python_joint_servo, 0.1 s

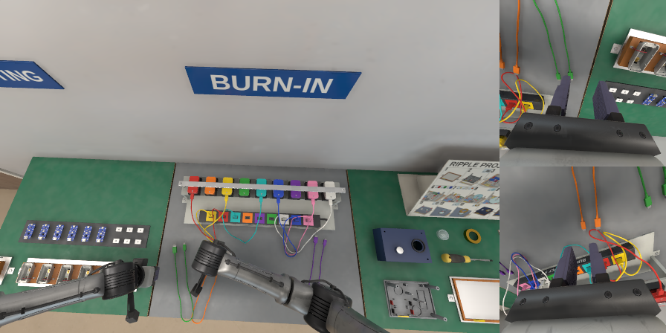R joints 4 -1 -68 97 3 -99 85, 198 107 153, 0 0 -100, 28 96 0, 22. L joints 10 71 -83 125 21 -56 73, 145 334 153, 0 0 -100, 4 100 0, 38. Torso joints 619. Base. Head 0 69. Camera 216 0 943, 36 0 -93, 0 -100 0
right.servo_j([0.067, -0.023, -1.188, 1.685, 0.053, -1.728, 1.485])
right.gripper.move(0.022)
left.servo_j([0.182, 1.242, -1.442, 2.185, 0.369, -0.984, 1.276])
left.gripper.move(0.038)
torso.move(0.619)
base.move(0.000, 0.000, 0.000)
head.move(-0.001, 1.199)

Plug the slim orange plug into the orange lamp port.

right.servo_j([0.062, -0.026, -1.186, 1.578, 0.047, -1.624, 1.476])
right.gripper.move(0.034)
